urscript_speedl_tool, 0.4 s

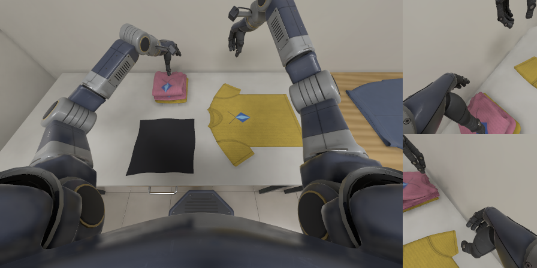R 151 341 630, 0 100 1, -33 0 94, 34, tips 15 22 124, 21 71 125, 4 71 125, -13 71 122, -27 74 109. L -131 387 608, 9 97 24, -34 26 -90, 96, tips 15 12 123, 21 -105 124, 4 -106 126, -13 -107 122, -28 -104 102. Base. Head 0 60. Camera 1413, 0 87 50, 100 0 0

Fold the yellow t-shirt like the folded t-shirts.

speedl(in_tool([-0.003, -0.001, 0.000, 0.00, 0.00, 0.00]), a=5) # right
rq_move(164) # right
set_thumb([0.000, 0.000, 0.000]) # right
set_index([0.000, 0.000, 0.000]) # right
set_middle([0.000, 0.000, 0.000]) # right
set_ring([0.000, 0.000, 0.000]) # right
set_little([0.000, 0.000, 0.000]) # right
speedl(in_tool([0.002, 0.000, -0.001, 0.00, 0.00, 0.00]), a=5) # left
rq_move(0) # left
set_thumb([0.000, 0.000, 0.000]) # left
set_index([0.000, 0.000, 0.000]) # left
set_middle([0.000, 0.000, 0.000]) # left
set_ring([0.000, 0.000, 0.000]) # left
set_little([0.000, 0.000, 0.000]) # left
set_base([-0.065, -0.299, -0.016])
set_head([0.00, 0.00])
